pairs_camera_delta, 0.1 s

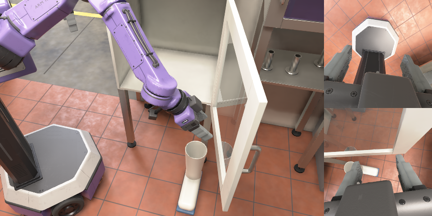R 124 54 810, 63 50 59, 9 72 -69, 65. L -354 -330 1055, 3 69 72, 46 63 -62, 94. Camera 1449, -2 -69 -72

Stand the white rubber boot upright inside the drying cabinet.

R: position x=-2 y=-11 z=+66 rotation rx=+0.4 ry=+4.3 rz=+8.4 grip=-4 | L: position x=+0 y=+0 z=+0 rotation rx=-0.1 ry=+0.0 rz=+0.0
